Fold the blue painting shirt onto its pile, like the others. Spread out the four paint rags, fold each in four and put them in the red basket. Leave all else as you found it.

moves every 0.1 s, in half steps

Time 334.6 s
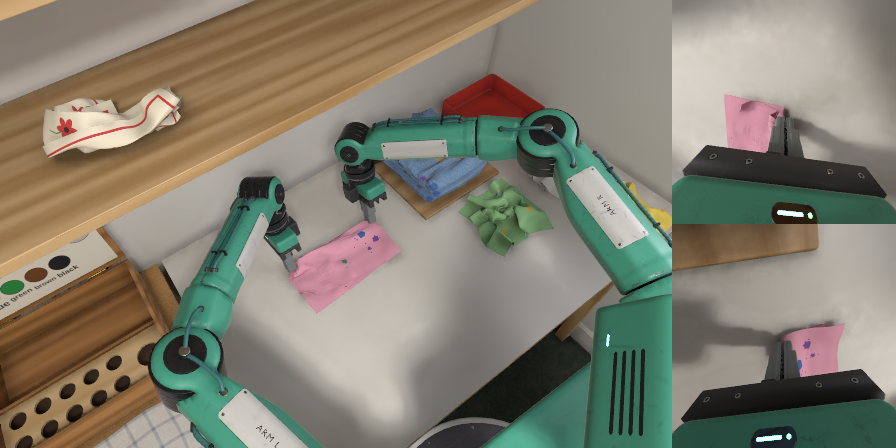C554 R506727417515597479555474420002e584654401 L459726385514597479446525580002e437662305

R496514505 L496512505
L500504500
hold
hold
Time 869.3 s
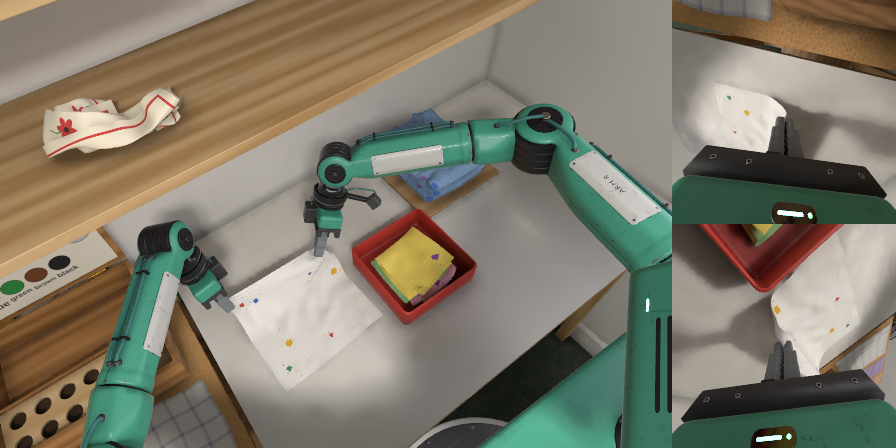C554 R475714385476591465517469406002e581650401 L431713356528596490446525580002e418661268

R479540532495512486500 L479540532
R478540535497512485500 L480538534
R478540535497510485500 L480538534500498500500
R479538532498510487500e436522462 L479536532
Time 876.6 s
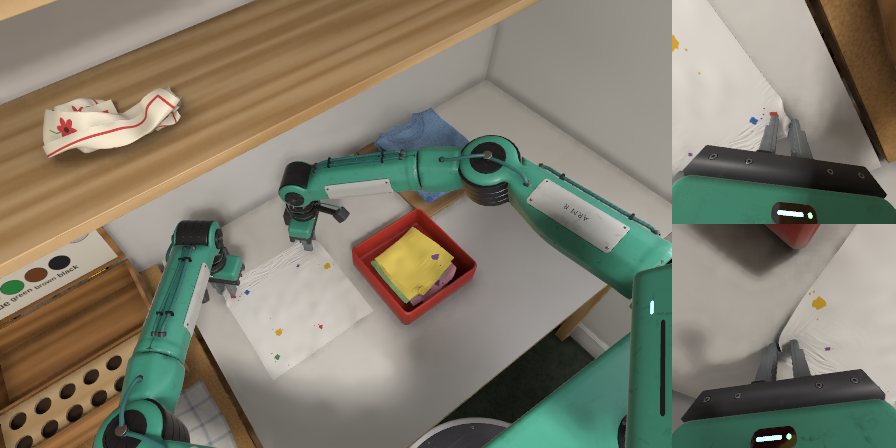C554 R468732404500600499481499402019e557653386 L423731375500600501402500519018e423665281

L499510498498500501500
R505512504502500499497 L499510498500500503497
hold
R507512503502500499493 L499510498498500501493
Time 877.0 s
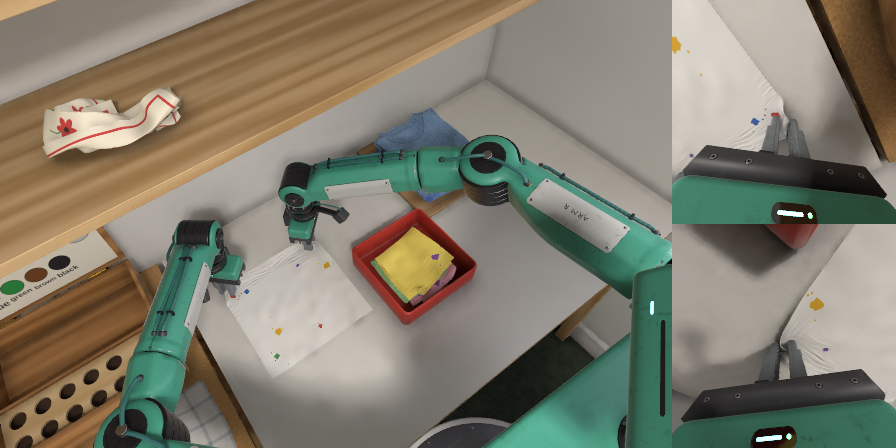C554 R468732404500600500482500402013e557653386 L423731375500600501402500519013e423665282

R507510503502500499493 L499510498498500501493
L498510497
L499508496
R507508503
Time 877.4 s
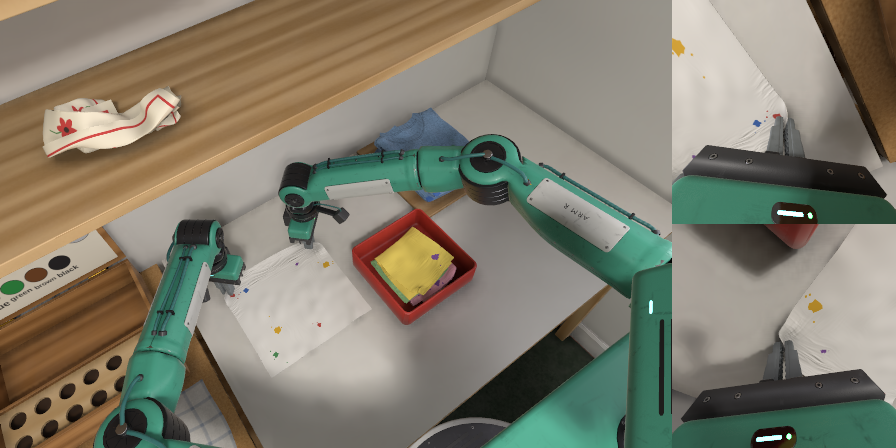C554 R468732404500600500482500402005e557652386 L423731375500600500402500519004e423665282

L498506497
R507506503
hold
R506506501500500500500
hold
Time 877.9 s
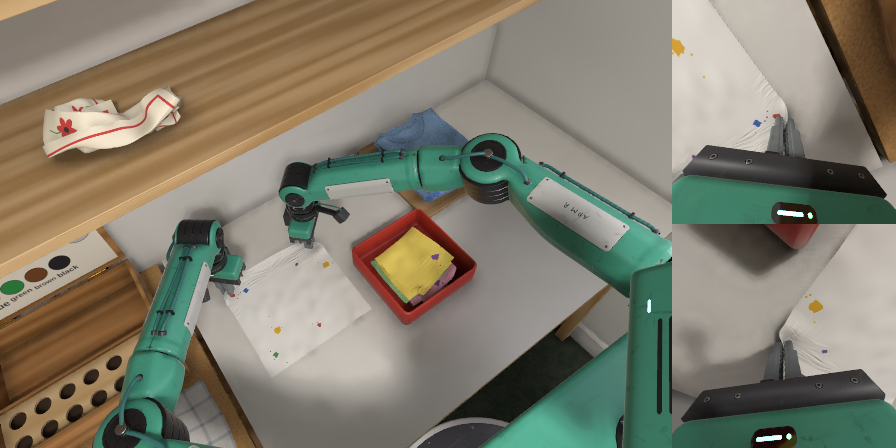C554 R468732404500600500482500402004e557652386 L423731375500600500402500519004e423665282

hold
R506498501501496502500 L499498496503504500500
R507490500502490506500 L501490494507508500500
R509478496501484512500 L504478492510514497495
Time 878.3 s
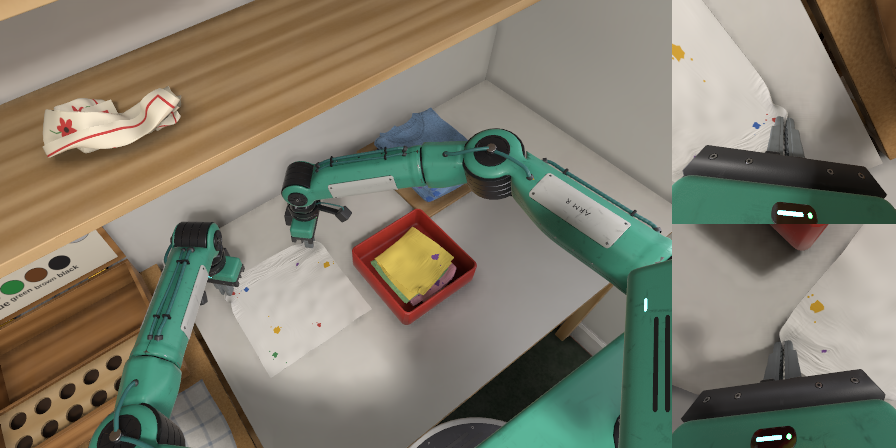C554 R469731404497600500487500401004e559651388 L423730374501600504403500523003e422665280

R511468492500480514495 L507466490512520496500
R512464489502478516500e536466523 L509462489517524496500
R510462490503476518500 L509464489518526495500e485486462
R512464489501474519500 L507466485517526496500
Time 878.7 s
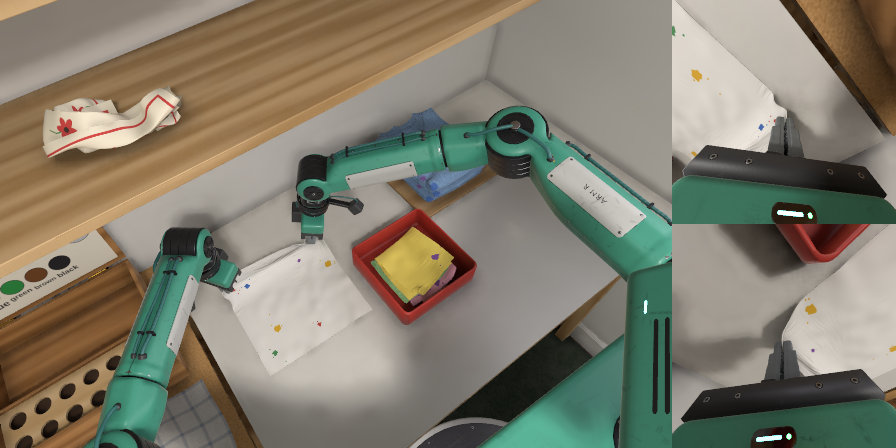C554 R470723402484599500503500400002e568644393 L425722372507599515408500539002e419664271

R514464488499474520500 L510466486515526494500
R515468487498474518500 L511470485517526493500
R515468487500474517500 L510470483517526493500
R516470484498474518500 L512472479517526493500
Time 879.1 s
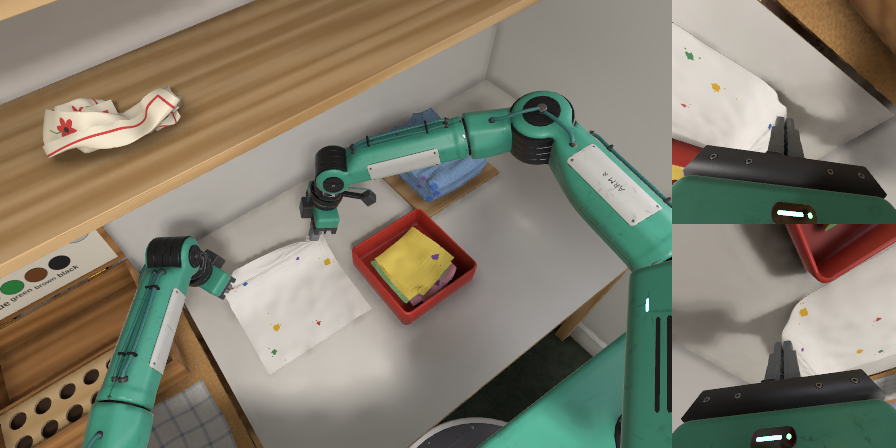C554 R472717399473596495520501402002e578642399 L426716369514596524416499554002e417662263

R516472481498474518500 L515472480517526493500
R518476480500474517500 L517474478514526492500
R517478478502474516500 L517478478514528495500
R520482476503472510500 L519482475512530496500
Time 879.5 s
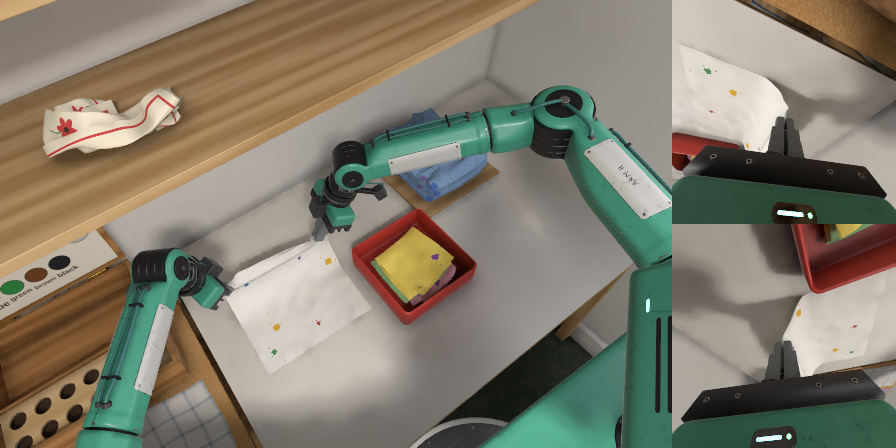C554 R475712395463592489538504408002e588643403 L429711365524592531428495569002e415663254

R520484473503472508500 L520484473512530499500
R522488469505472507500 L521488471510530500500
R524492468507474507500e521494505 L524492468508530501500
R526500467514478502500e511482502 L526500464509526509500e498494472
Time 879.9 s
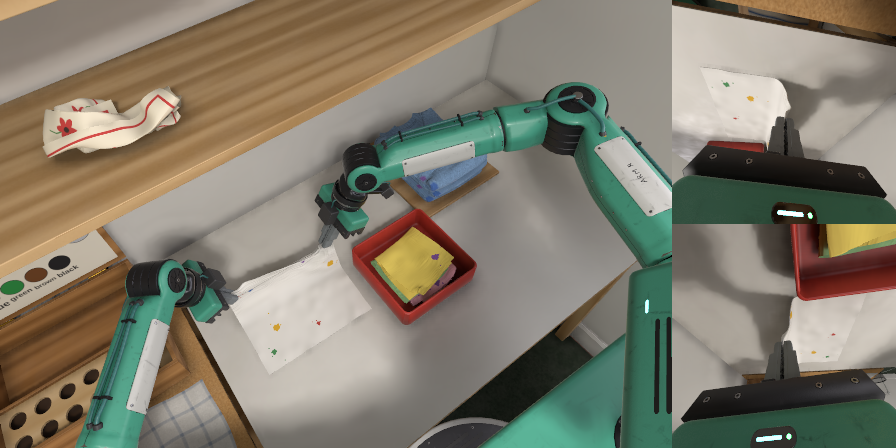C554 R480709388460591485557512419002e593643404 L434708358531590532447488584002e415664248

R527508466520482498500e502476499 L528508463512524516500
R529516462525486494500e491468494 L527512462511522519500
R530522459527488493500 L528522460511520519500
R528526460525494490500 L527524462512518521500
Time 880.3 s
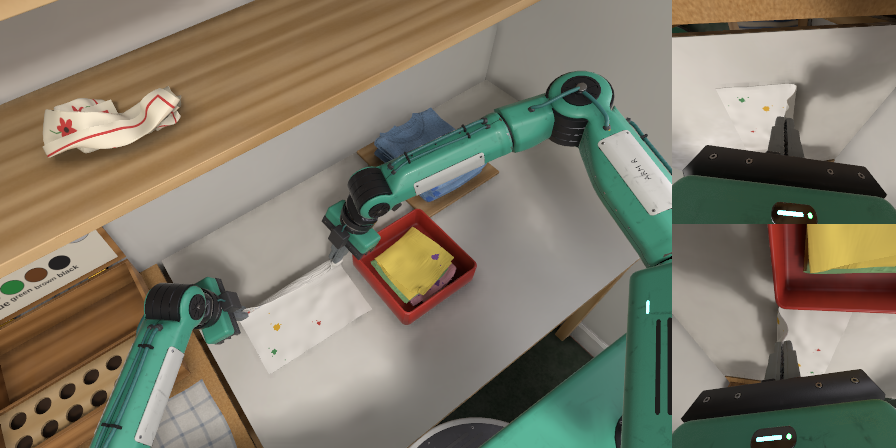C554 R485712380465594498566523428002e593636403 L440711350523591536463474589002e415663239

R528528463525502487500 L527528462512516524500
R526534464524508485500 L526534464512514524500
R527538466524510483500 L526538464511512522500
R526540467524508483500 L525540465512512521500
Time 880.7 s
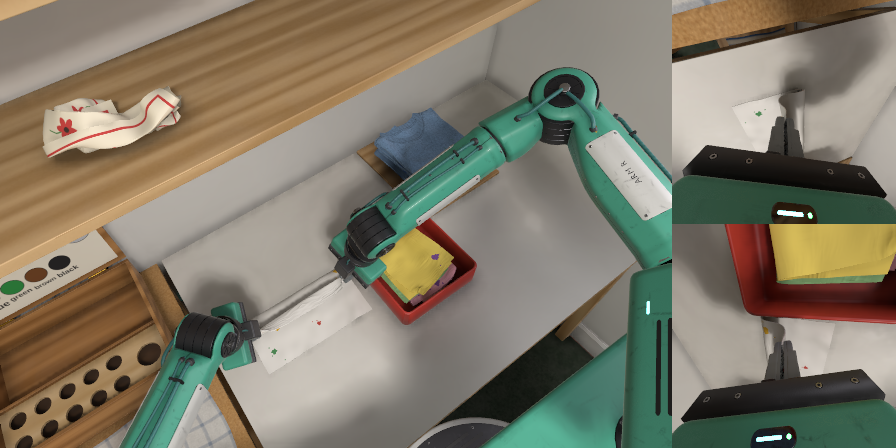C554 R490719373476596516565528429002e584631400 L445718342512590542477462589002e415664230

R522538469526506484500e435482467 L521538468512510521500
R522538475527504486500 L519538472510508517500
R519536479525504487500 L518534477509506516500
R514530485519502489500 L513528484506506513500
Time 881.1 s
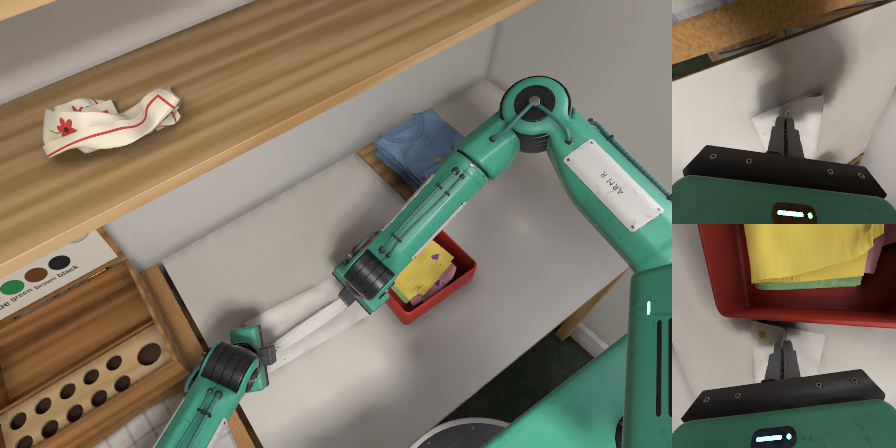C554 R494727367486593534566535433002e571629393 L449726337504588548488453587002e416665224

R510520490513502494500 L509520489504504509500
R508512494508500497500 L505510494
hold
R502500499500500500500
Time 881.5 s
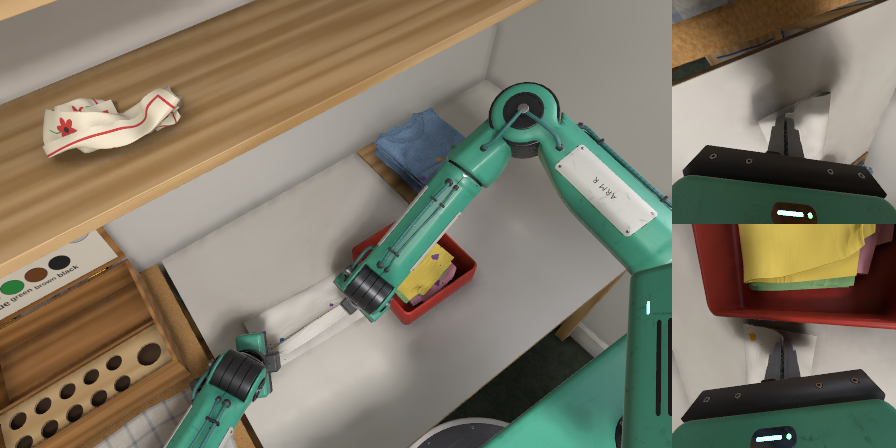C554 R495729366488591539567536435002e567630391 L449728336502587549490451587002e417666223

R502500499
hold
hold
R504502495 L493500505
R503502490500500500510 L487500509501500502510
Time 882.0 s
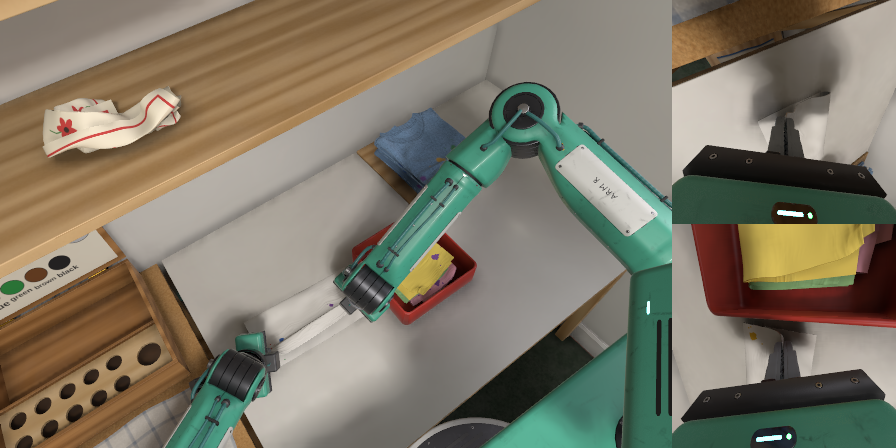C554 R495729366488592538567536435002e567630391 L448728336502587549490451587002e417666223

R504502492500500500506 L492500506501500502505
R505500494500500500515 L499500498500500500504
R508496494 L503496493
R510488490500500500524 L504490488498500501516
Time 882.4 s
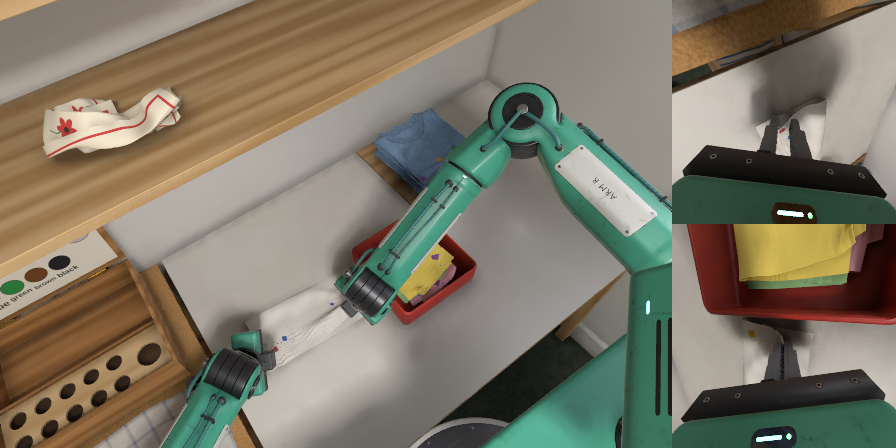C554 R495728365488592538567536435011e566629390 L447727337502587549490451587017e417665222

R514472485497504500500 L506474481496504501500
R516458481493506500504 L507462478489508498504
R516456484486510500500 L507460483480514497500
R514464492480514499504e533484516 L507466490476518497504e491482533
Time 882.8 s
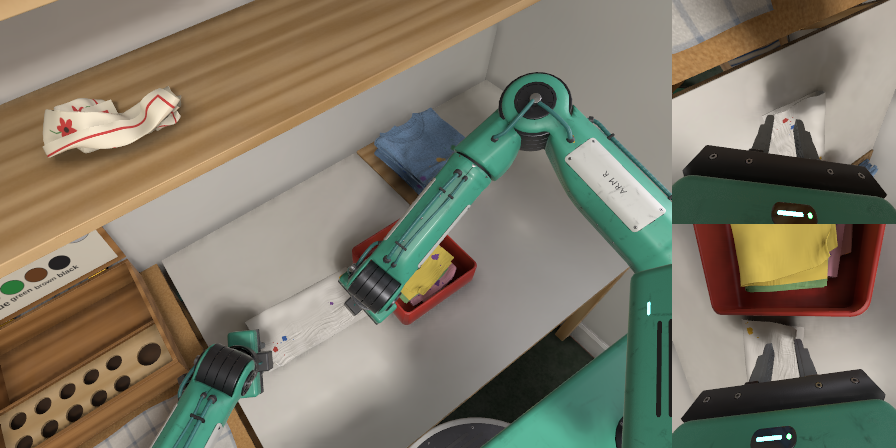C554 R498720361490594533564532430030e570626392 L448720332505591542495458591030e417662221

R512474496478516501500 L508474497473518497500
R509478496478518501500 L508480497473518497500
R507488495484522502500 L509486499479518498500
R503494498491528504500 L508490501486518498500
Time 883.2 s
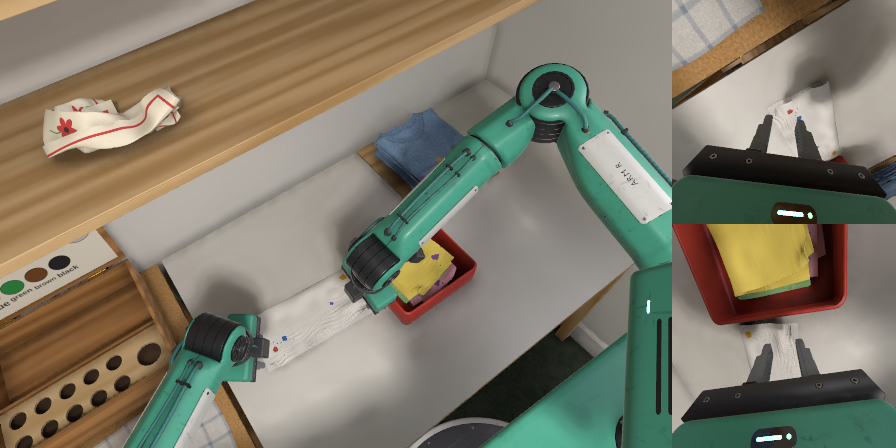C554 R500716361493598521553521418034e576625395 L449716332511596524507475597034e415660230

R500496497495532506500 L507494503492516499500
R500498497495532506500 L506496505493516500503
R499498496495532506500 L506496508493516500500
R498498497495532506503e499496498 L508498511493516500500
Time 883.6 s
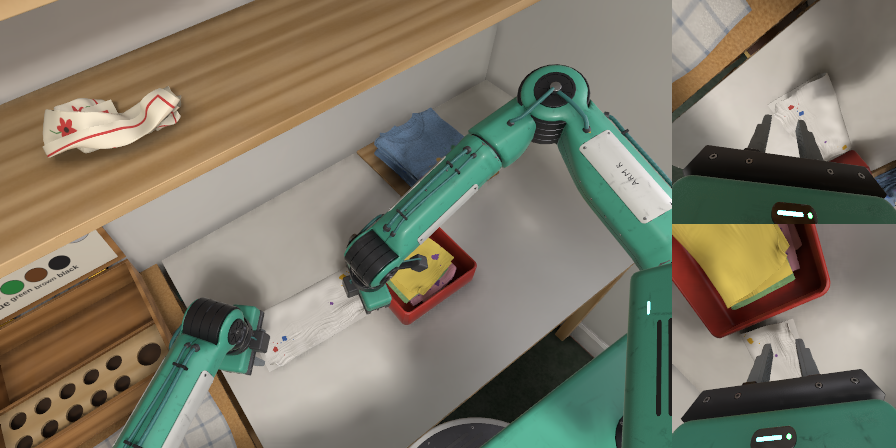C554 R499715360493598518531519407034e577626395 L450714333515598516519481596037e414660235

R497498495496532508500 L508498514496516501500
R495498493496532508500 L506496515496516501500
R495500493495532506500 L505496518493514500500
R494500495495534506500 L505498521493514500500
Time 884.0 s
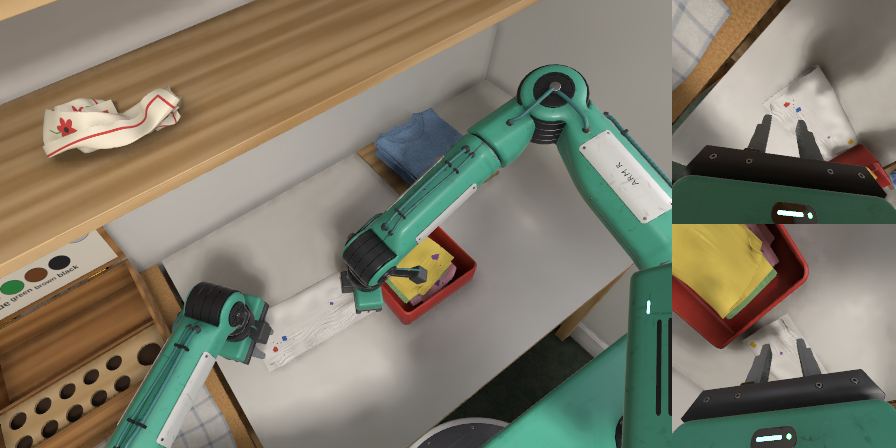C554 R498714359492598516507517402037e576626395 L451714337516598510530485594037e414661242

R493500493495534506500 L506498523493516500500
R491498491495532506500 L506498523493516500500
R490498490496532505500 L506498525493516500500
R487500489496532505500 L505498528496516501500
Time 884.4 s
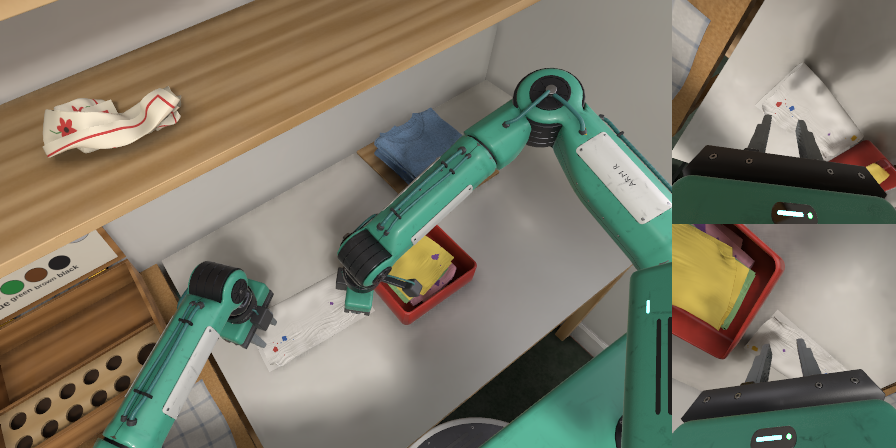C554 R495714357492599515482513403037e575628395 L451713342517599503541490591037e415661251

R486500488496532508500e488498494 L505498531496516501500
R486500488496532508500 L505498531493514500503
R486500490495532506500 L504498534493514500500
R485500489495532506500 L505500535494516502500
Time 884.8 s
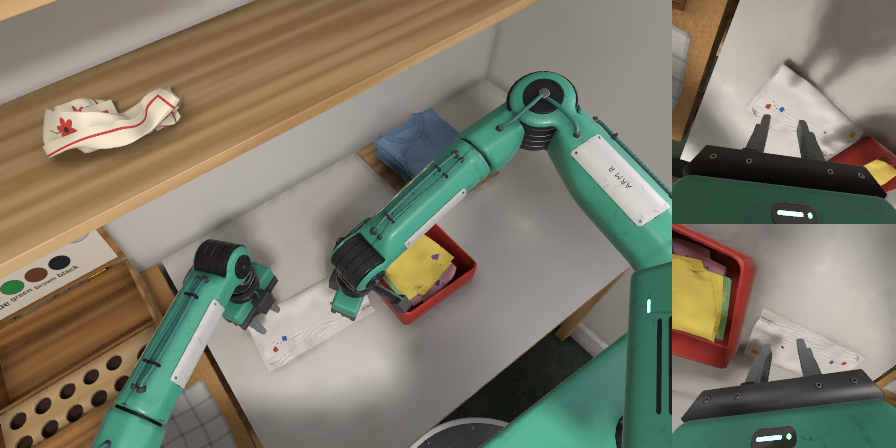C554 R492714355491599514461509408037e572628393 L452713348517598497550494587040e416661261

R482500485495532506500 L505500538496516501500e512492555
R481500484496532508503 L505500538494516499500
R481500487496530508500 L504498537494514499500
R481500487496528505500 L505500535494514502500
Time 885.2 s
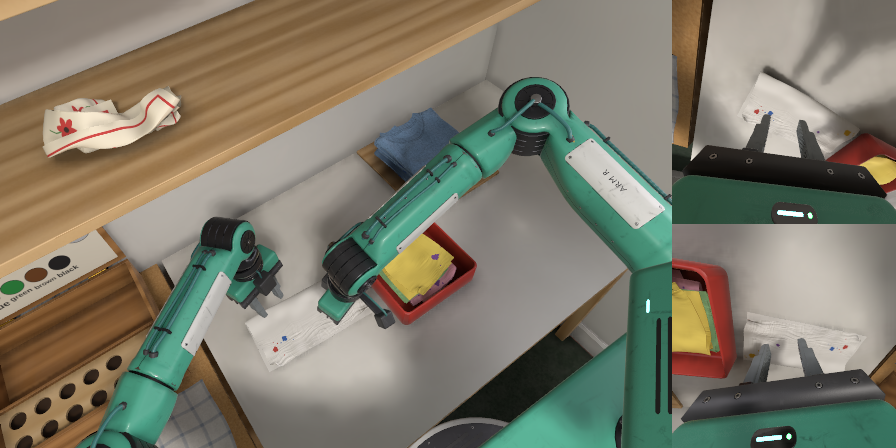C554 R487714352488599513438503422040e569629392 L452713357517598490561498580040e419660272

R485502489497522502500 L505500528497510502500
R491502491498516504500e490498493 L504500519498508501500
R497500495 L501500509
hold
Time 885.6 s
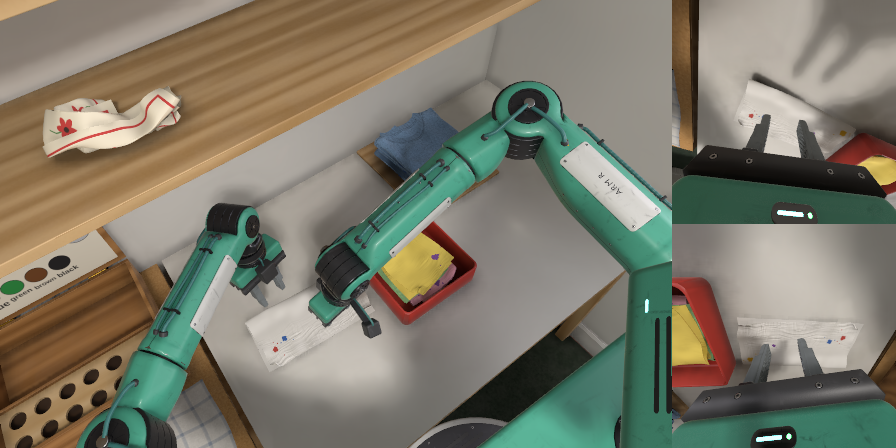C554 R485714350488598513429500430040e566629390 L453713362515598487565500576040e421660278

R502500499500500500500 L503500500
hold
L503502500500500500500
R499504496499502498500 L510504503500504500500
R495506493497506500504 L520510508500508500503
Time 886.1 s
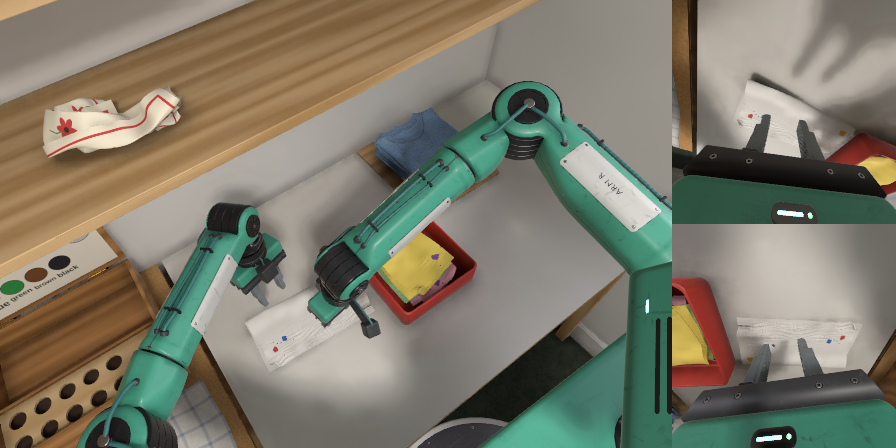C554 R484713350488599513428500430040e566630390 L453713362515598487566500576040e421660279

R489510491496510498500 L531518512501514502500
R484514492496514498504 L538526515501520502500
R483520490495514496500 L538532515501522502500
R485524489495516496503 L532538514502524503503
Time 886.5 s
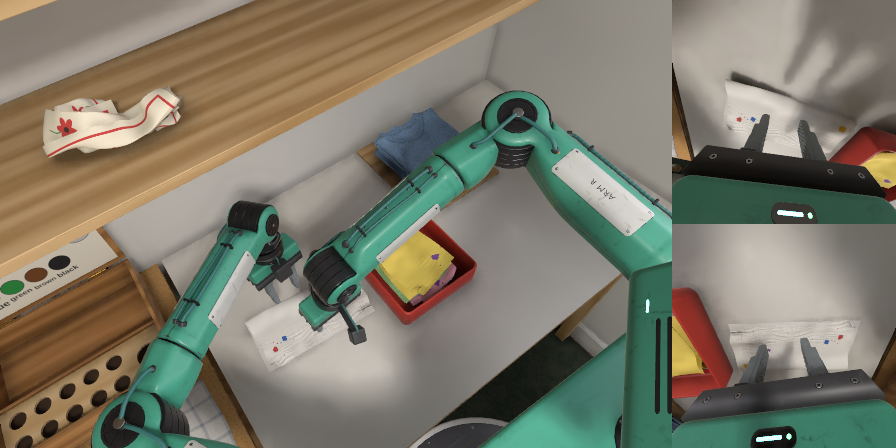C554 R481716348492599510422500437048e562633388 L460718365513598486575500566043e424663284

R486526488495516496500 L525540512502524503500
R489528488495516496503 L517540507503524500500e512510521
R493532493498512497500 L510542503503516500500
R495532493499508498500 L504540499501508502500
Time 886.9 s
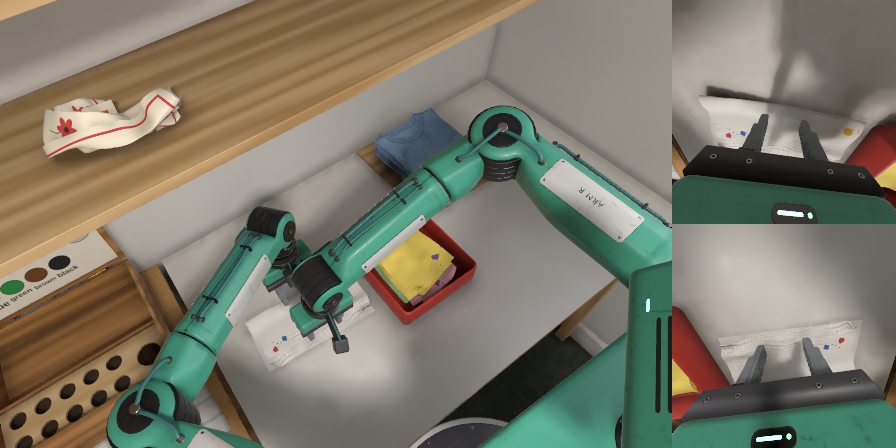C554 R478722346496600508416500446054e557638385 L464726367509599486585500553046e426666288

R498526494 L503532500
R499520498 L503524500
R500512500 L502514499
R503504500501500502503
